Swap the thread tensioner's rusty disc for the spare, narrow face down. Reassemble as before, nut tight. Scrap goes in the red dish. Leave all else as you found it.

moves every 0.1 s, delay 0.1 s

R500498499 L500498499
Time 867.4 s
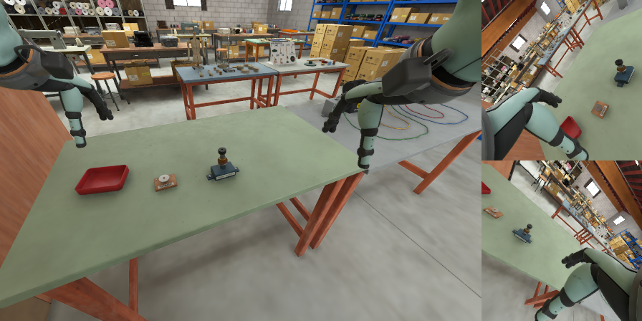C539 R541540313500600500487500599081t513490603i518589604m503590605e613522276 L431544327500600500513500401080t513510603i518411604m503410605e381531261

B503497503
B511490512
B521481524
R504502504 B530472534
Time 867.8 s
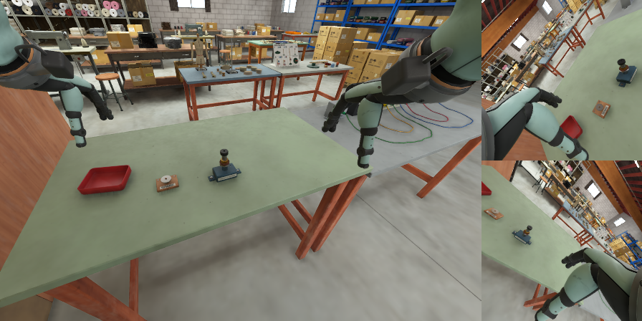C539 R541540314501600500487500599081t513490603i518589604m503590605e613523276 L431544328500600500513500401080t513510603i518411604m503410605e382531263

B538466541
L504499502 B543462547
B544461549
B543462548
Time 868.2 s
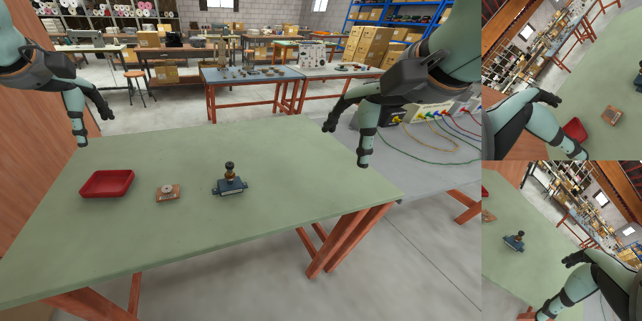C539 R541541314500600499487501599081t513490603i518589604m503590605e611523272 L431544327500600499513499401080t513510603i518411604m503410605e380531261

B540465544
B533471536
B524478527
B514487516
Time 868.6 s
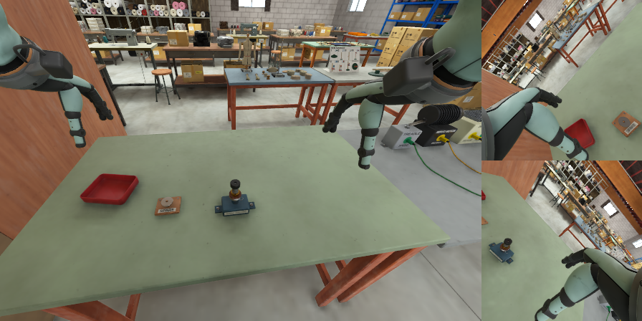C539 R541541313500600499487501599081t513490603i518589604m503590605e612522275 L431544327500600499513499401080t513510603i518411604m503410605e380531260

hold
hold
hold
hold
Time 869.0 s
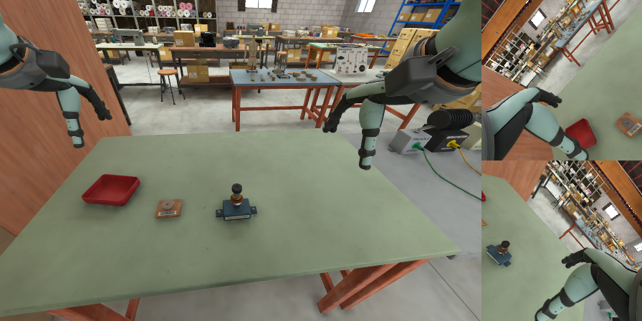C539 R541540313500600500487500599081t513490603i518589604m503590605e613522276 L431544326500600500513500401080t513510603i518411604m503410605e381531261

hold
hold
hold
hold
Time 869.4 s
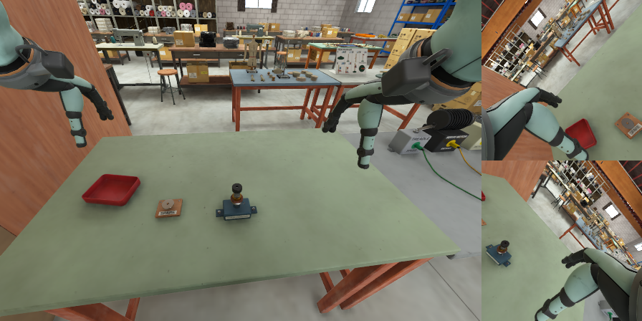C539 R541541313500600499487501599081t513490603i518589604m503590605e612522276 L431544327500600499513499401080t513510603i518411604m503410605e381531261

hold
hold
hold
hold
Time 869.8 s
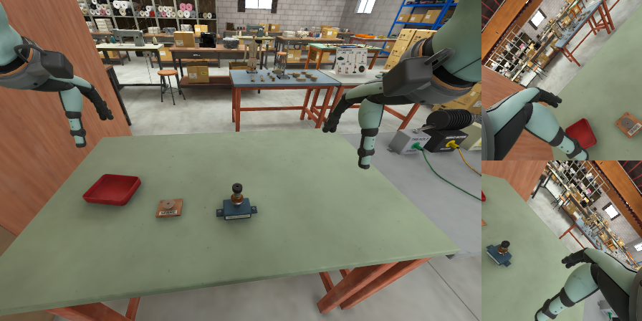C539 R541540313500600500487500599081t513490603i518589604m503590605e613522276 L431544327500600500513500401080t513510603i518411604m503410605e381531261

Ri501500500m501500500
Ri502500500
Rm502500500
hold
hold
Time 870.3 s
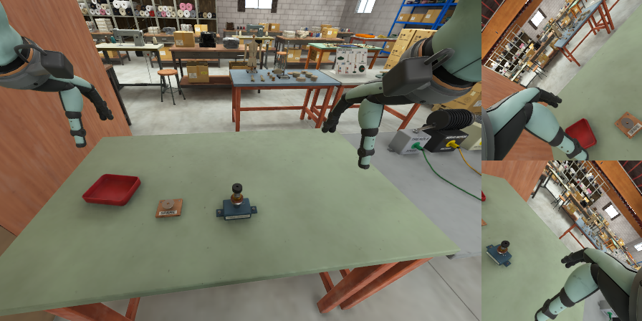C539 R541540313500600500487500599081t513490603i520589604m505590605e613522276 L431544327500600500513500401080t513510603i518411604m503410605e381531261

hold
hold
hold
hold
Li501500500m501500500
Li502500500
Lm502500500
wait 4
R494502501500503500500t500504501i500493501m500496500 L502505497500505500500t500496501i500507501m500504500
R487507504500507500500t500509501i500487501m500490500 L505511494500510500500t500491501i500513501m500510500
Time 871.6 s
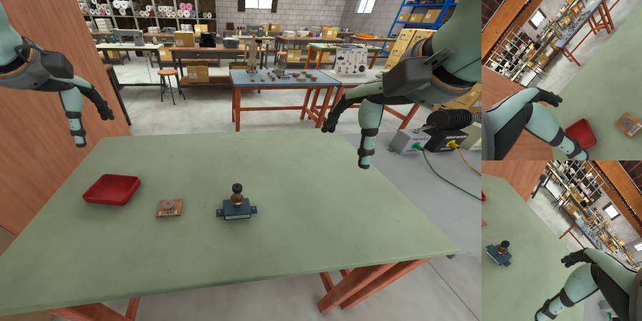C539 R541540313500600500487500599081t513490603i520589604m506590605e613522276 L431544327500600500513500401080t513510603i520411604m506411605e381531261

R477513507500511500500t500511501i500486501m500488500 L506516493500513500500t500489501i500514501m500512500
R470518510500514500500t500513500i500489500m500488500 L506519492500516500500t500487500i500511500m500512500
R466520511501516500500t500511500i500489500m500488500 L507521491500517500500t500489500i500511500m500512500
R466521511501517500500t500511500i500489500m500488500 L508521491500517499500t500489500i500511500m500512500
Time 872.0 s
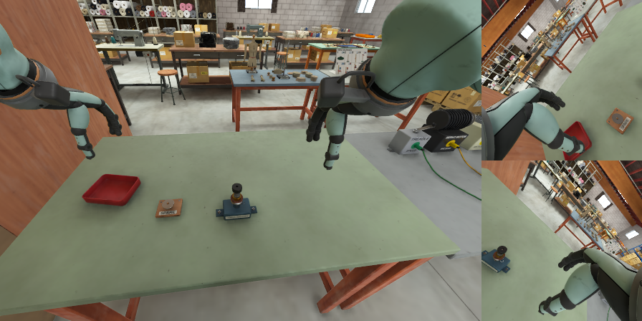C539 R532546317500600499503501600061t513501605i520574606m505577605e603521286 L434551324499600500494500400061t513499605i520426606m506423605e378537260

R466521511500517500500t500512500i500494500m500488500e457492524 L508520491500518499500t500488500i500511500m500512500
R466521511500517501500i500495500m500495500e455488518 L509520491500518500500t500489500i500505500m500510500
R467520510501517501500t500503500i500497500m500495500e454488514 L509520491500517500500t500495500i500504500m500505500
R468521510501517500500i500499500m500499500e454495514 L509520491500517500500t500497500m500503500
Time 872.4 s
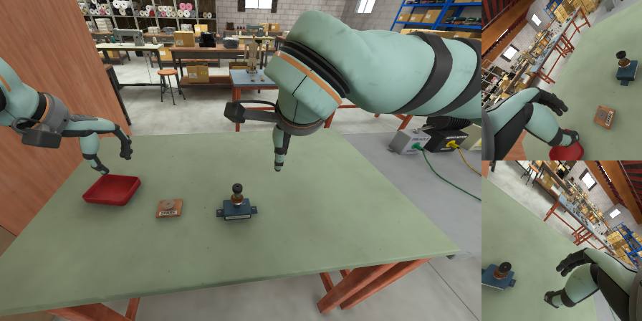C539 R517556322500600499529501596037t513515605i520564606m505564605e584517296 L437561321500600500467500406034t513485605i520439606m505437605e375545257

R468522511501516500500t500506499i500496499m500495499e454501513 L509521491500517500500i500503499
R470524511500516501500t500502500i500499500m500499500e456505511 L509520492500517499500t501490498i500506499m500506499
R477530508500517501500t500505499i500497499m500497499e462509509 L508518492500516499500t500498500i500501500m500501500
R486534504501516501500t500499500i500501500m500501500e470515509 L507516493500514500500i500498500
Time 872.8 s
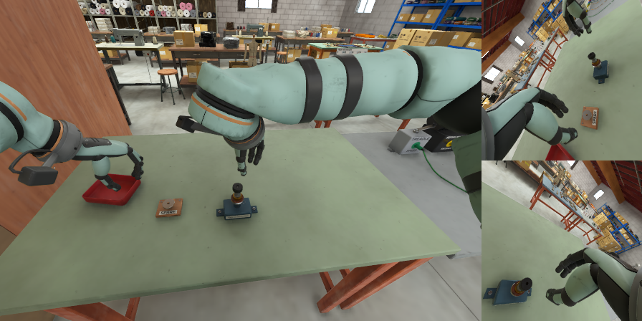C539 R504565327501600500550500587030t513518604i520561605m505561605e564516301 L441570318500600500447500415028t513482605i520441605m505440605e374554256

R494535501501511501500e482519509 L506511495500509500500
R499531500500506501500e490517507 L504504497500504500500
R502522499500503500500e494510504
R502512499500503500500e494506502
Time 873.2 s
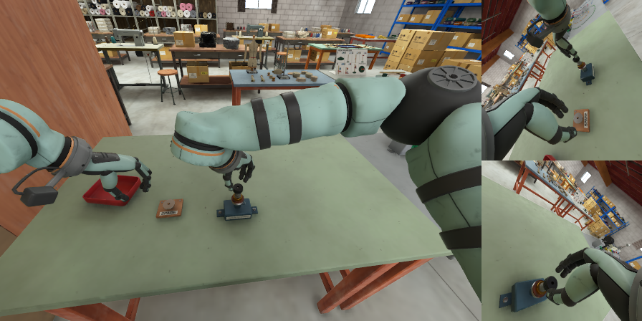C539 R498582329500600500567500574031t513518604i520561605m505561605e555522305 L443576316500600500432501426026t513480605i520441605m505441605e375559255

R501504499500514501500 L501498499
R501500499500526501500
R501499499500531500500
R500498499500530500500e479500498
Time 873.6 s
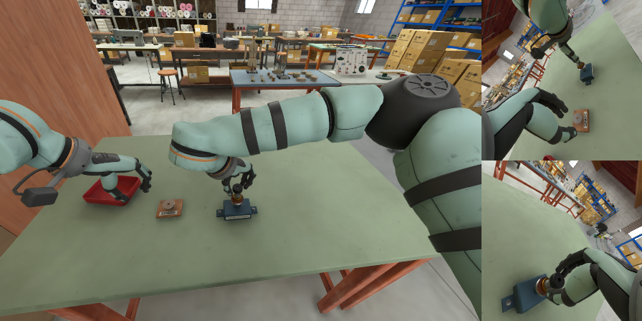C539 R498586329500600500581500558031t513518604i520561605m505561605e550524305 L443577316500600500432501426027t513480605i520440605m505441605e374559255

R501498499500519500500
hold
hold
hold
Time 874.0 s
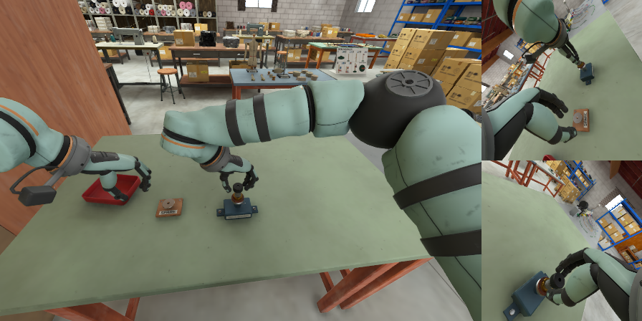C539 R498585329500600500595500532031t513518604i520561605m505561605e546523304 L443576315500600500432500426027t513480605i520440605m505441605e375558255

hold
hold
L501498499
R502498499 L502497498
R502498498
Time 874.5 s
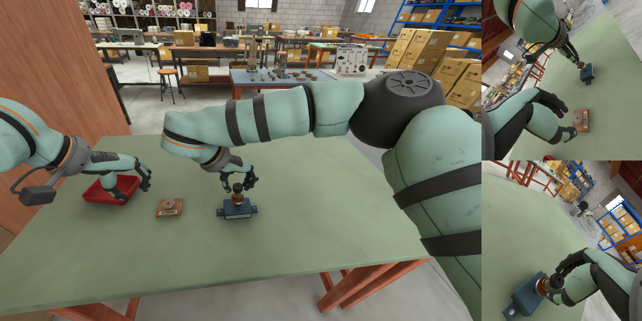C539 R498585329500600500595500532031t513518604i520561605m505561605e545523304 L443576315500600500432501426027t513480605i520440605m505441605e374558255

hold
hold
hold
R501498499500499500500t500504500i500496500m500496500
R501498499500498500500
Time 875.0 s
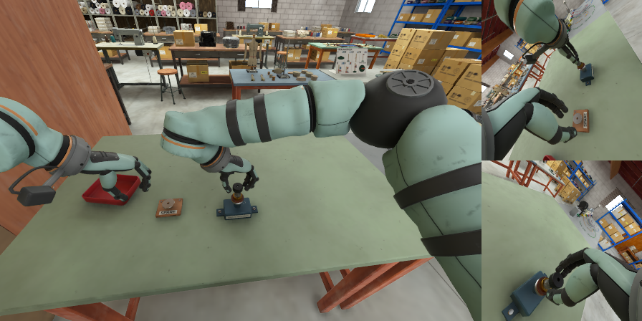C539 R499585328500600500595500532031t513518604i520561605m505561605e546523304 L443576315500600500432501426027t513480605i520440605m505441605e374558255

R502499499500497500500t500504500i500496500m500496500
R502499499501493500500t500504500i500496500m500496500
R501498500501474500500i500495500m500496500
R501498500500455500500t500498500i501500500m500496500
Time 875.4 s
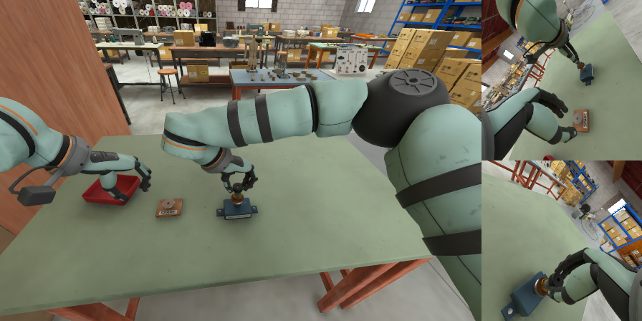C539 R499585328500600500592500538023t513522604i520557605m505557605e546522304 L443576315500600500432501426027t513480605i520440605m505441605e374558255

R502498499500447500500t500505499i500498499m500498499
R501498499500446501500t501518495i499492498m500493497
R501499499499446501500t502529489i498486496m499489495e547509500
R501498499500450500500t503530487i498485495m499487494
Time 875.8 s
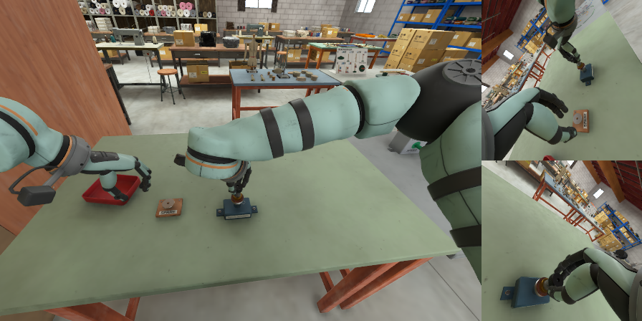C539 R499585329500600500542500591019t513523604i520555605m505555605e561520304 L443576315500600500432501426027t513480605i520440605m505441605e374558255

R501498499501469500500t503530486i498484494m499485493
R501498500t503529487
hold
Rt503526489i497486495m501487494
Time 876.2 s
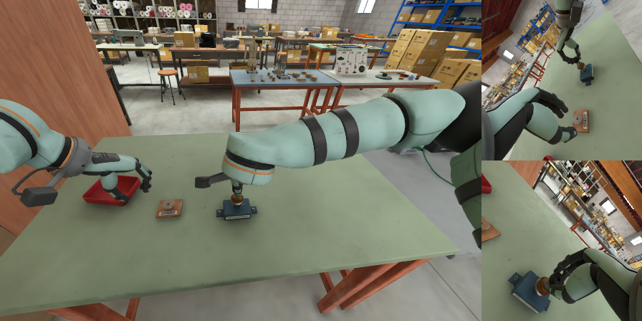C539 R498586329500600501494499600017t513525604i521554605m504554605e573523303 L443576316500600500432500426027t513480605i520440605m505441605e374559255

R501498500500500501500t502521493i497489497m501490496
R501496499t501507498i499496499m500497499
R500495499500500500500t500500499i500501500m499500500
R500496501t500499500m499501500
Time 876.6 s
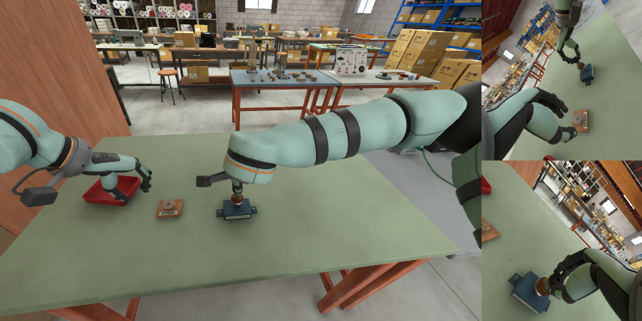C539 R498586329499600500494500600018t513524604i521555605m505554605e573524303 L443576316500600500432500426027t513480605i520440605m505441605e374559255

R501496503t500499500i500502500m499502500
R507497507t501500500i500503500m499503500
R513498511t501498499i500505500m500505500
R511498515m501504500
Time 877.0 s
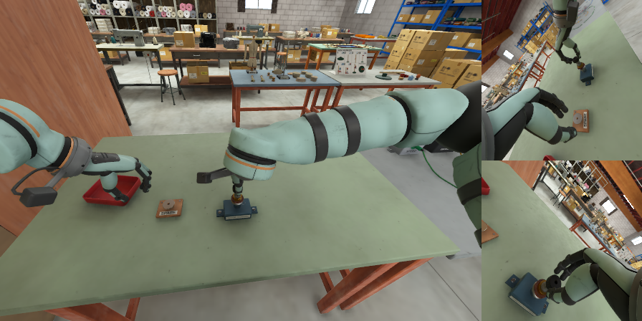C539 R499585331500600500494500600027t513517605i521557605m504557605e574524303 L443576316500600500432501426027t513480605i520440605m505441605e374559255

R503498518t500503499i499503500
R493498516t500505499
R485498510t502506500m501501500
R482499500t504505500
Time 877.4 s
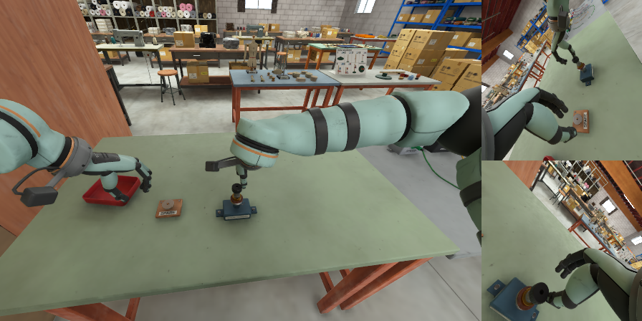C539 R500585338500600500494500600033t509515604i520561605m505560605e574525303 L443576316500600500432500426027t513480605i520440605m505441605e374559255

R483499489t506502501
R490499482
R499499480t504495501e498502501
R509499483t501493501
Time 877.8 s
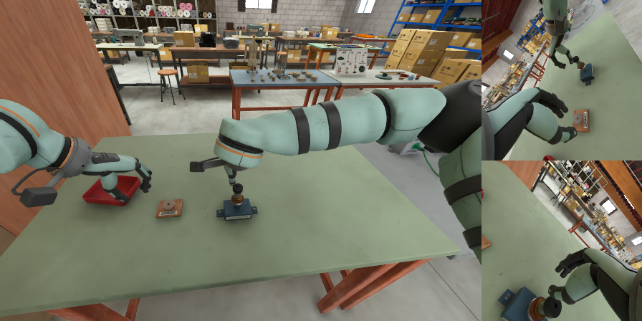C539 R494585335500600500494500600024t514524604i520561605m505561605e570524304 L443576315500600500432500426027t513480605i520440605m505441605e375559255

R517499489t499493501
R519498499t497494501
R517499507t495497500
R511499514t494500500
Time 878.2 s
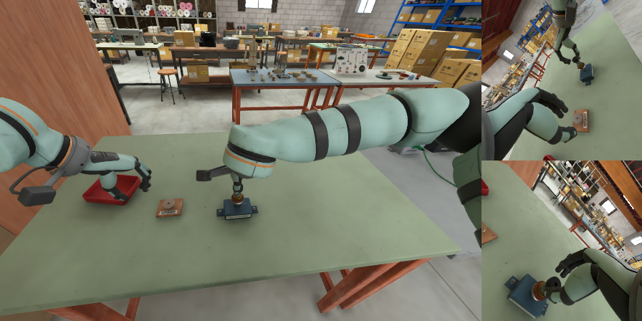C539 R499584331500600501494499600034t518515605i520561605m505561605e575524303 L443576315500600500432501426027t513480605i520440605m505441605e374558255

R503499518t495503499
R493499516t497506499
R485499511t500507499
R482498500500500500500t503505500
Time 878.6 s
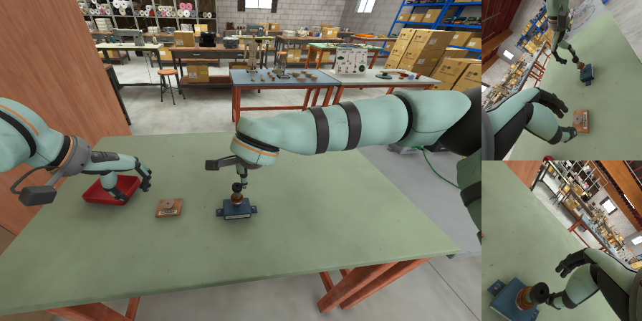C539 R500584337500600500494500600035t509513604i520561605m505561605e575525303 L443576315500600500432500426027t513480605i520440605m505441605e374558255

R483498489t507503501
R490498482t507499501
R499498479t505495501
R509499482t502491502
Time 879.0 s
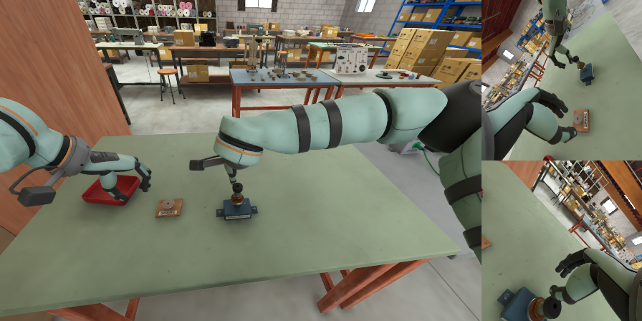C539 R495584335500600500494500600023t513525603i520561605m505561605e570524304 L443576315500600500432500426027t513480605i520440605m505441605e374558255

R517499488t499491501
R519499498t497493501
R517499507t495496500
R511499514t495499500
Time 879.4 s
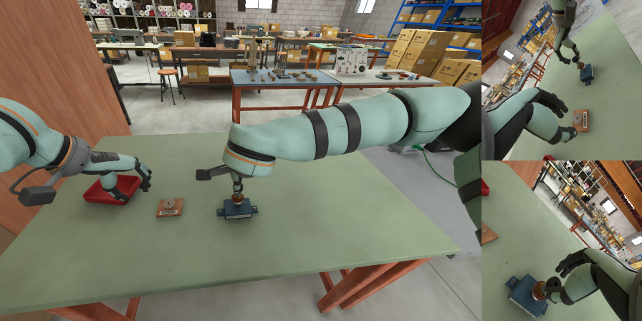C539 R499584331500600500494500600033t517515605i520561605m505561605e575523303 L443576315500600500432501426027t513480605i520440605m505441605e374558256

R503499518t496502500
R493499516t498505500
R485499510t501507500
R482498500t504507500
